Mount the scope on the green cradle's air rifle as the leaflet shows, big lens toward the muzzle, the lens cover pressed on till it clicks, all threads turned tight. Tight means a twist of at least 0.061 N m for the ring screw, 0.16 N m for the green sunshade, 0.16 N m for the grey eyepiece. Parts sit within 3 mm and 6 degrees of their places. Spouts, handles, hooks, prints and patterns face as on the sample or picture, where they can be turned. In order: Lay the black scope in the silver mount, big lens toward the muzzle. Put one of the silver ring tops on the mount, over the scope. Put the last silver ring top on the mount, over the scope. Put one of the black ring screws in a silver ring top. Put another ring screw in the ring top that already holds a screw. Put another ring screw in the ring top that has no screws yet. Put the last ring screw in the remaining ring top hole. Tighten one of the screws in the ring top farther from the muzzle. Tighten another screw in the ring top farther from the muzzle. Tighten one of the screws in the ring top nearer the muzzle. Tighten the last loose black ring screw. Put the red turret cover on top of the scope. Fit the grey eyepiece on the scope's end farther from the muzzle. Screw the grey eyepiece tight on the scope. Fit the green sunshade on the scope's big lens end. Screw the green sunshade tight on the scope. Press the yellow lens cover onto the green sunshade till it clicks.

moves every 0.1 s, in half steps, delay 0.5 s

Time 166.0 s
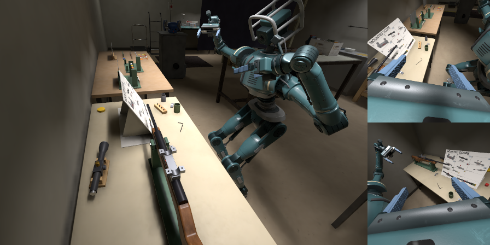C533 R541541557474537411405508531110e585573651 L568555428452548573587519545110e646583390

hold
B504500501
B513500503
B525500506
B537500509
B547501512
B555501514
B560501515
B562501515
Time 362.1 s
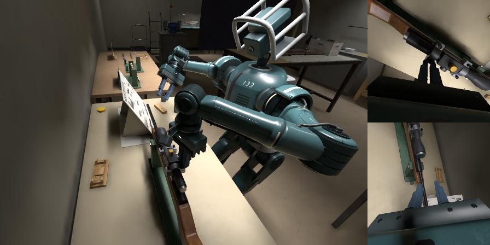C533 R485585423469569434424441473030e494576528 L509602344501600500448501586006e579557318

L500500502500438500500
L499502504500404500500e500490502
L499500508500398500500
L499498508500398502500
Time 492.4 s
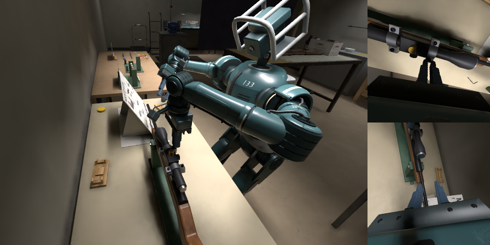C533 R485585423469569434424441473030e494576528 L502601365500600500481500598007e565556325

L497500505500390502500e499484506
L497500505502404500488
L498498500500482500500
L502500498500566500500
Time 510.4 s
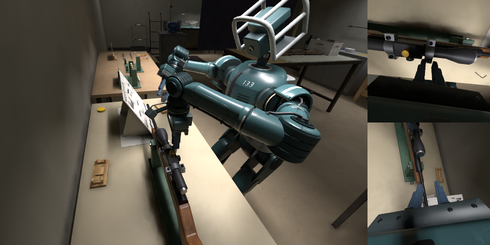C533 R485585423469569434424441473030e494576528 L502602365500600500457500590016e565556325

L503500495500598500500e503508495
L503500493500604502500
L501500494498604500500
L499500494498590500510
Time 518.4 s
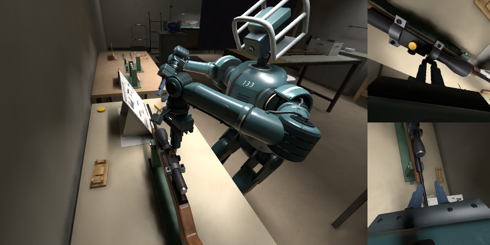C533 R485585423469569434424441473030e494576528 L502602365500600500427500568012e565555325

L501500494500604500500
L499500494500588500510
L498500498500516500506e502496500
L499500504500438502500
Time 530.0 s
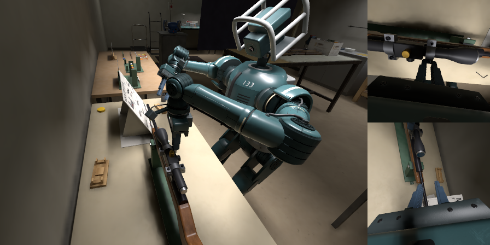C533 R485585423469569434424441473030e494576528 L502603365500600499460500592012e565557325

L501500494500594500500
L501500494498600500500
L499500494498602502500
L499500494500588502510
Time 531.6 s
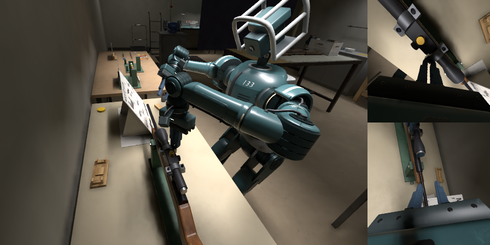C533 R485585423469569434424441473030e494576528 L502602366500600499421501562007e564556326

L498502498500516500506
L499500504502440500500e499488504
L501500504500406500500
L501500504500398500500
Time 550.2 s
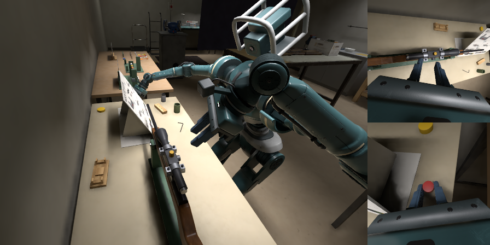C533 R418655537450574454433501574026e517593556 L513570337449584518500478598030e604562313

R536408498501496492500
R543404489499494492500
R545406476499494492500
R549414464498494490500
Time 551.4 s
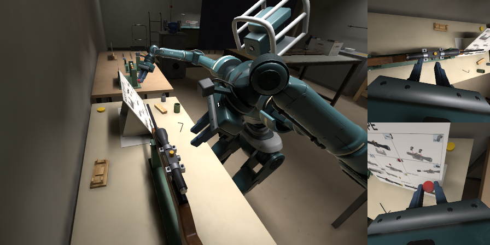C533 R440607521464579451427510568026e531575567 L513570337449584518500478598030e604562313

R541472402498494498500
R538474400498494498500
R536474401498494498500e450502468
R536476399500494498500e447500464
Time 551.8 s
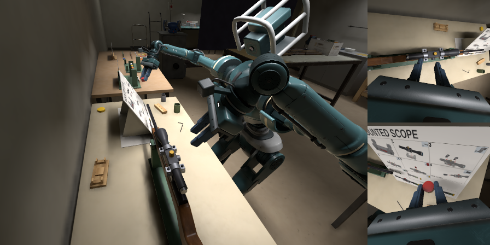C533 R450597501469580449425512565026e529575566 L513570337449584518500478598030e604562313

R534478399500494498500e442496455
R534478399498494500500e443498449
R534478397498494500500
R534478399498494500500
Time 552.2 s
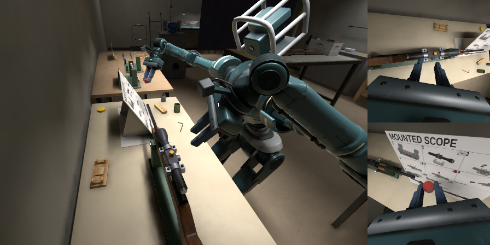C533 R459591479472580447423514562026e520577561 L513570337449584518500479598030e604562313

R534480399498494502500
R532480397498494502500
R532480397498494502500
R532482397498494502500
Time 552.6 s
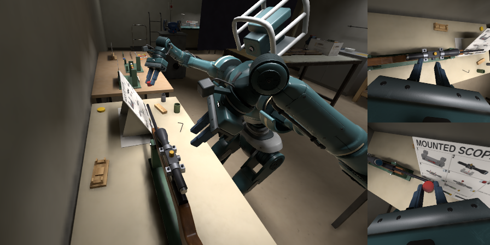C533 R466586457475580445420514558026e507576549 L513570337449584518500479598030e604562313

R534484397498494502500
R534486397499494504500
R534486397499494504500e479476412
R534488397499494504500e487472409
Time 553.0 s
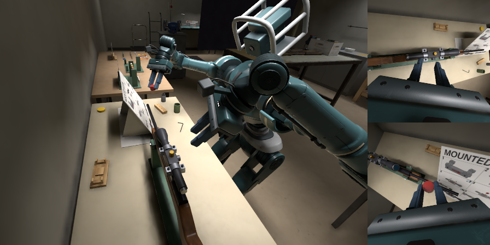C533 R474582434476579444417514554026e495574531 L513570337449584518500479598030e604562313

R532492397497494505500
R534496397497492507500
R534500397499492506500
R536506399499494506500
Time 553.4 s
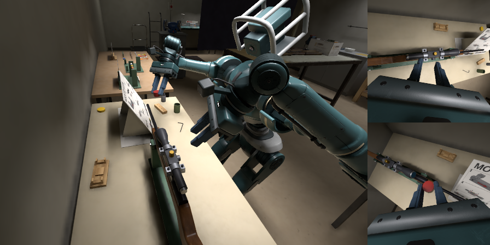C533 R482578411477578442414512550026e489569510 L513570337449584518500479598030e604562313

R536512401497492509500
R533522405497492509500
R532528412497492509500
R528530426499494508500
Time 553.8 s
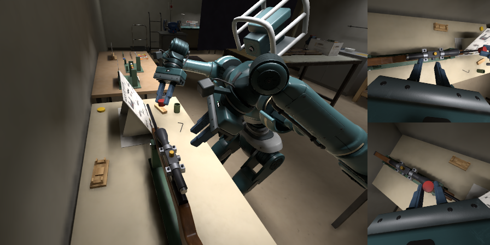C533 R489578388477577440411509545026e489565489 L513570337449584518500479598030e604562313

R523528443499494506500
R514520463499496504500
R507512481
R503506491
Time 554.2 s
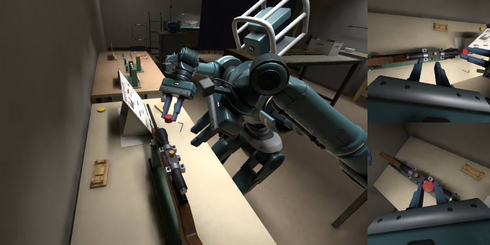C533 R497582367476575438408503540026e493564471 L513570337449584518500479598030e604562313

R500502498
hold
hold
hold
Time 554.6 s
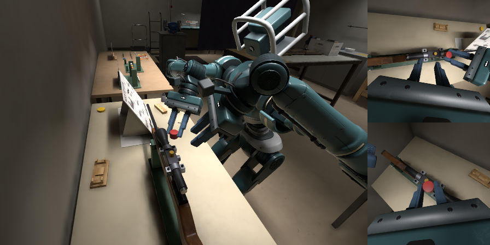C533 R501587358475574437407500538026e496565463 L513570337449584518500478598030e604562313

R499504494497500507500
R498510488494500515500
R499516482492498524500
R500518476489498530500
R502520475489500530500
R501518482492500524500
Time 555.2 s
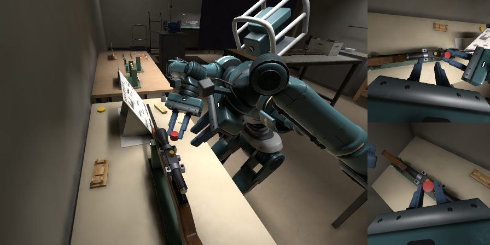C533 R501587358474573437407500538026e496565463 L513570337449584518500478598030e604562313

R500518490494500515500
R499516496
R498512498
R493508497
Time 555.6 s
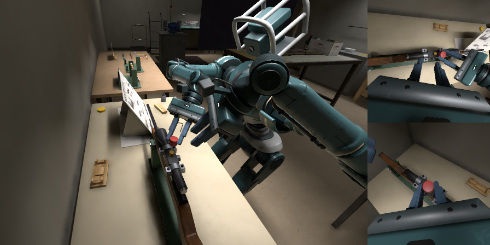C533 R501590353462562432408485537026e497567461 L513570337449584518500478598030e604563313

R491504497502500498500
R489504498503500493500
R491504497506500485500
R494504499509500478500
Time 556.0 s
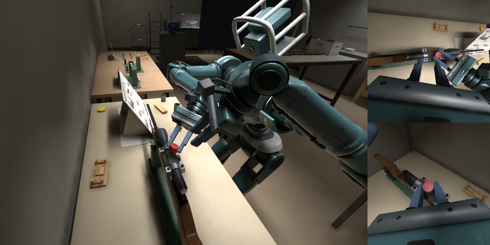C533 R501594351456556430410478538026e498569460 L513570337449584518500478598030e604562313

R494504499510500474500
R494504499510500474500
R496506499507500479500
R496506501505502483500
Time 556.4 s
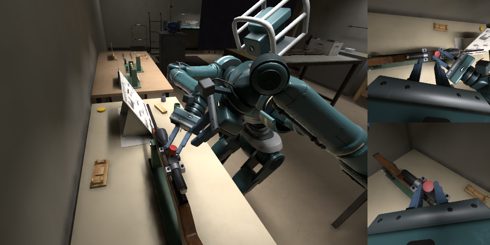C533 R500595350459559430409481537026e498569459 L513570337449584518500478598030e604562313

R496510501
R498514500
R498520500
R498522500502500500500
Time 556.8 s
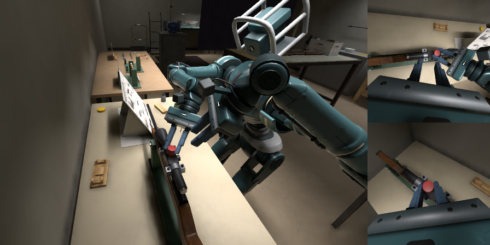C533 R500595350471570435407495536026e498570458 L513570337449584518500478598030e604562313

R498520500
R498516502
hold
R498518500
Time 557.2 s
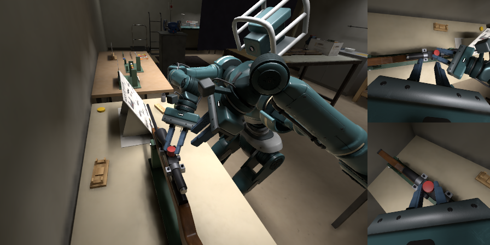C533 R500597350475572436407500536026e498571458 L513570337449584518500479598030e604562313

hold
hold
R498518500504500499515
hold
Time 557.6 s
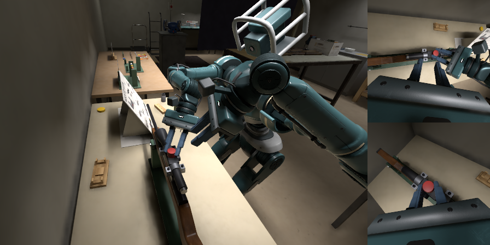C533 R500598350475572435407500536026e498571458 L513570337449584518500479598030e604562313

hold
hold
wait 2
R500502502
R501494504
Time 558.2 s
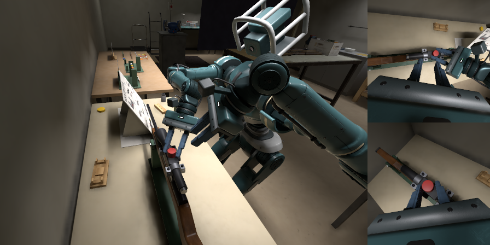C533 R500599351475572436407499536041e498572458 L513570337449584518500479598030e604563313

R504478510500500498500
R507462515496500499500
R504452524493498497500
R501448530489496496509
R495450543481496493500
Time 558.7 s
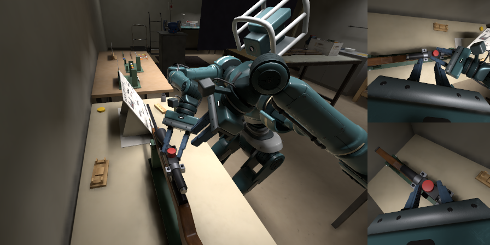C533 R500599351474573436407499536041e498571459 L513570336449584518500478598030e604563313

R488454553474494488500
R481460560471492484500
R480464566469492483500
R479470570468494481500
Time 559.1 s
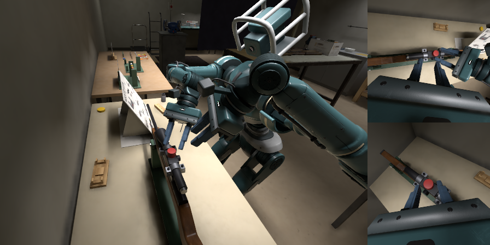C533 R501590355476571433406502535041e495568464 L513570337449584518500478598030e604562313

R478474573468494481500e492548601
R477480579469494483500
R474486585468494481500
R470494590470494481500
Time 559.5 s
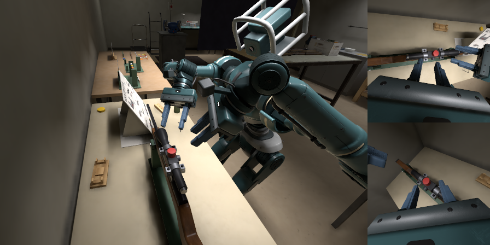C533 R498580367486558419406518529050e489575483 L513570337449584519500478598030e604563313

R469498592470496481500
R469506596473496482500
R470512598477496482500
R470516598479498483500
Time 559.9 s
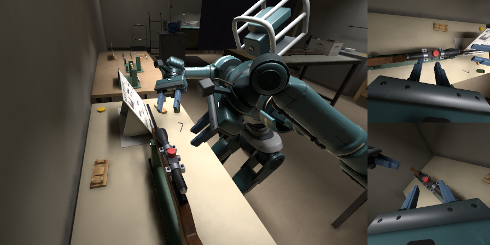C533 R493575384497538407409537518050e489587506 L513570337449584518500478598030e604562313

R470522598483500485500
R472528598486500486500
R474532598488502488500
R474534598492502489500
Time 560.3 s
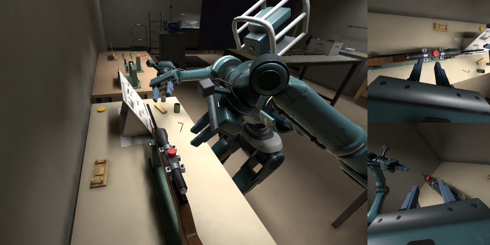C533 R486575406504517401415553506050e498599529 L513570337449584519500478598030e604562313

R476536597496502490500
R477540597499504492500
R480542599501506494500
R482542598506508497500
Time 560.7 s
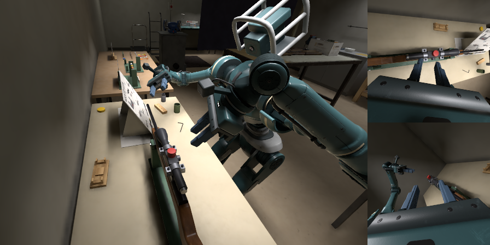C533 R479580428504504400422563499050e513607545 L513570337449584519500478598030e604562313

R484544600508510499500
R486544600510510498500
R488546599512510500500
R490548601514512502500
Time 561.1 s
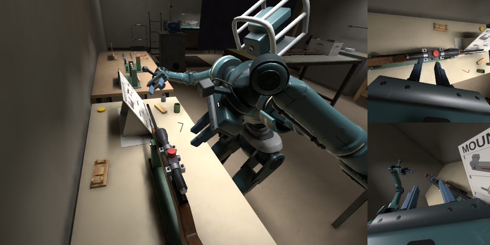C533 R474588449501501400426568500050e526607557 L513570337449584519500478598030e604562313

R493548603517514503500
R497548604519516505500
R501550605521518507500
R503552605523518506500
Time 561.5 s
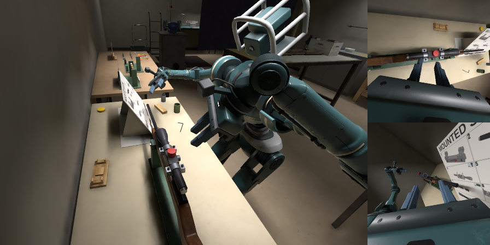C533 R470597471493508401427568510050e539602566 L513570337449584519500478598030e604562313

R505552605526518508500
R509552604526520510500
R513552603528520512500
R515554601528520512500
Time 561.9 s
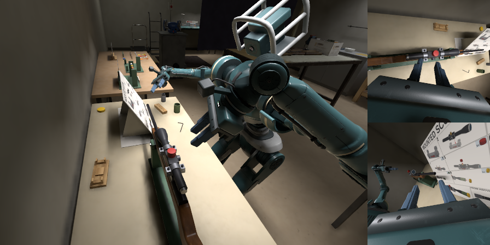C533 R469607494481520404427563527050e552604568 L513570337449584519500478598030e604562313

R516552599529520514500
R518550594529522514500
R519548592529520514500
R521546588527520516500e550510486
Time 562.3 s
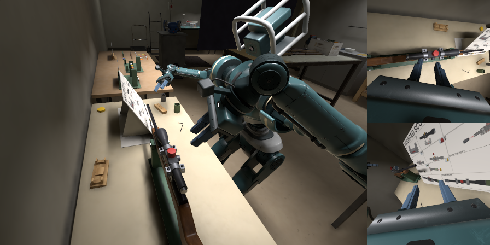C533 R470617516466535413428549549050e565608568 L513570337449584518500478598030e604562313

R522546584527520516500
R521542576525516514500
R516534562520514513500
R513524542515510508500
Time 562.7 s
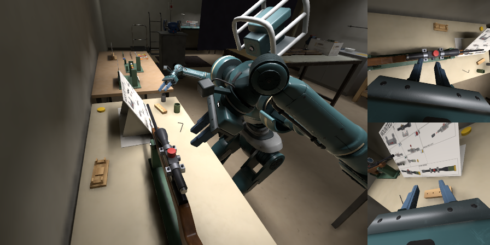C533 R474628537449548429433529568050e577612565 L513570337449584518500478598030e604562313

R508514525509506505500
R504506512
hold
R500500500
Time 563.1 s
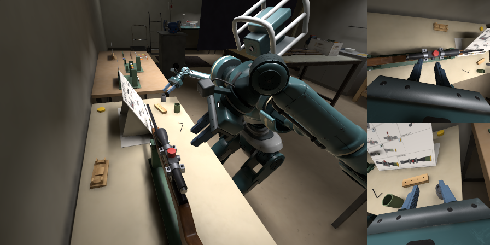C533 R478637555434553446440507580050e586615561 L513570337449584518500478598030e604562313

hold
hold
R496506499
R491514497502500500500
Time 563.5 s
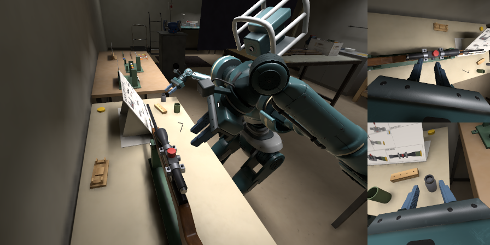C533 R480640560430554452443500582050e588615560 L513570337449584518500478598030e604562313

R487522494502502500500
R483528493
R480528491
R480524489
R484522488
R486520488
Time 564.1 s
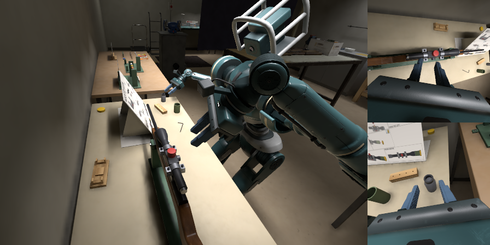C533 R478642560430554453443500583050e587616560 L513570337449584518500478598030e604562313

R489514492
R493508495
R498504498
hold
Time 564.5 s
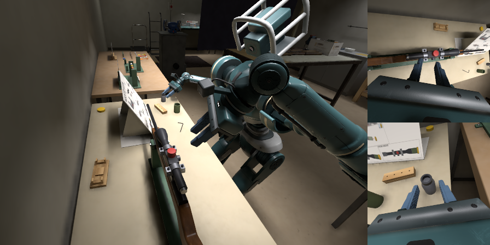C533 R474648557430554453444500583050e583618559 L513570337449584518500478598030e604562313

hold
R500500500500500500460
R500500500500500500460
R500500500500500500460
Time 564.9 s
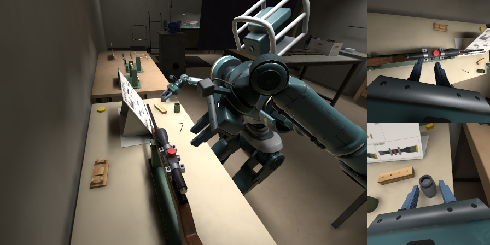C533 R472651556430554453444500583050e582619559 L513570337449584518500478598030e604562313

R500500500500500500463
hold
hold
hold
hold
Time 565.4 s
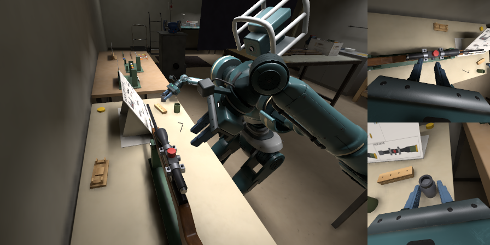C533 R472651556430554453444499583035e582619559 L513570337449584518500478598030e604562313

R500494500 L498496511
R500486500 L496490523502500500500
R500474498 L490480540
R499464492500498502500 L487470557504498499500
R495450481501492504500 L482462574504498499500
R492442465503484508500 L478456585506498497500
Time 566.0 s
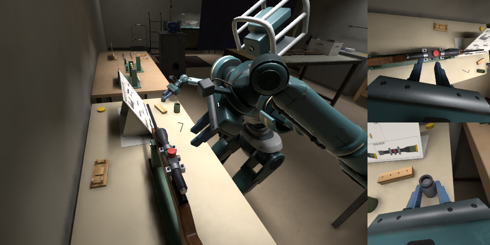C533 R472650556430554453444500583035e582619559 L513570337449584518500478598030e604562313

R489438445506478513500 L474454589506498497500
R488436429507474517500 L472454590506498497500
R487438423505472519500 L472454588506498497500
R485444421506470521500 L470452586508498497500e442448540
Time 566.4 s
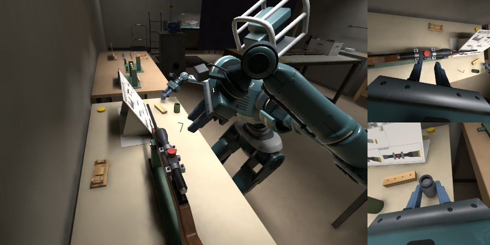C533 R472643554431553452442498581035e582617561 L510564350449584520499476597030e596558314

R485450421508470521500 L467452584508498497500
R487454421510472523500 L467452584505496495500
R489458421508474523500 L467452582505496495500
R489462423508474525500 L467450581507498495500
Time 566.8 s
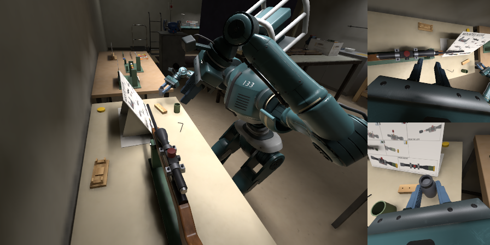C533 R469629539435548441429487569035e578616562 L504553369451584523496472596030e582548320

R490464425508474525500 L471454572507498495500
R490468427510474525500 L477462558503498495500
R492470426510474527500 L484472541502498498500
R492474428510476525500e458486505 L492484524502500500500
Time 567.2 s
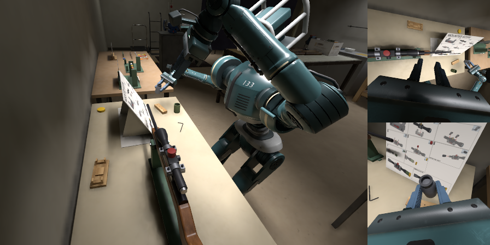C533 R466619521441542431419470551035e571616563 L496542388454585525493468594030e568537332

R492474428510478525500e457482507 L497494509502500500500
R492476428510478527500 L498498502
R493478432511478529500
R493478434513478528500 L500500500
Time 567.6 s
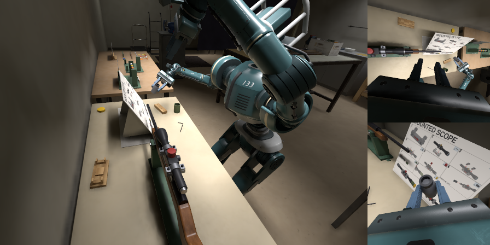C533 R464612505448536422419451531035e562615564 L491534401457586527490465593030e560529345

R493480434512478526500
R493482434512478526500
R494482436513480528500
R496482438513480528500
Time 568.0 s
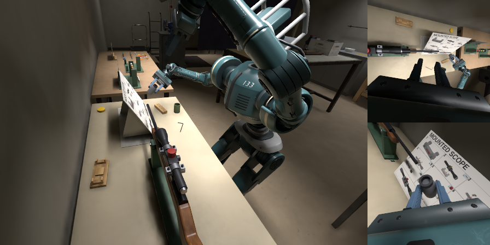C533 R462606489456533417427433513035e551612565 L490533403457586528490465593030e559529346

R496484440514480526500
R495484442514480526500
R495484442515482528500
R496486442515482528500
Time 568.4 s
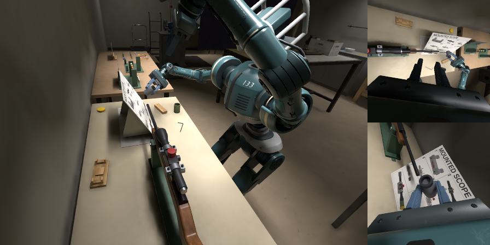C533 R461602474463533413442419494035e540605565 L490533402457586528490465593030e559529346

R497486444515480528500
R497488446516482526500
R497488448516482526500
R498488450517482528500
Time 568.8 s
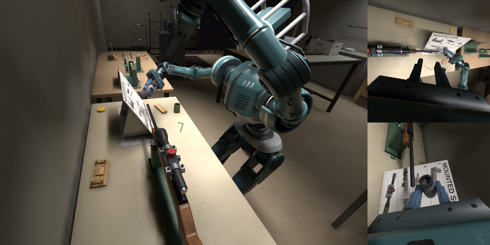C533 R460599461469536412463410477035e528602560 L490533402457586528490465593030e559529346

R498488450517482528500
R498488452518482525500
R498490454518482525500
R500492453518482525500
